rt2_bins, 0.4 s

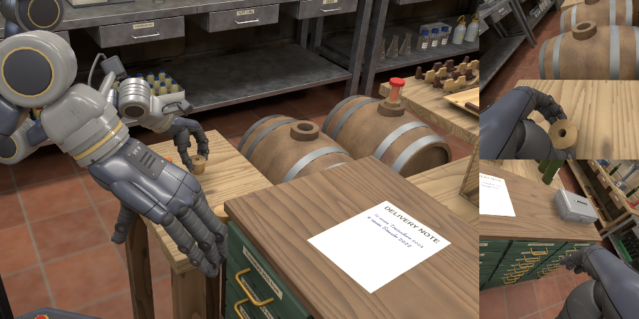R 537 -290 323, 0 0 -100, 100 0 0, 96, tips 15 -12 123, 21 106 124, 4 106 125, -13 107 122, -28 104 102. L 399 284 58, 31 -8 -95, -25 -97 0, 36, tips 15 -18 125, 23 -70 126, 7 -69 125, -10 -40 59, -21 -40 53. Base. Camera 696 -695 714, -16 83 -54, 98 21 3

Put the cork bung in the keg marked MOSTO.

0 128 129 128 128 128 128 0 128 128 128 128 128 128 128 128 128 128 128 128 128 128 128 178 178 145 128 128 140 200 128 128 128 128 128 128 128 127 128 128 127 127 128 127 127 128 128 128
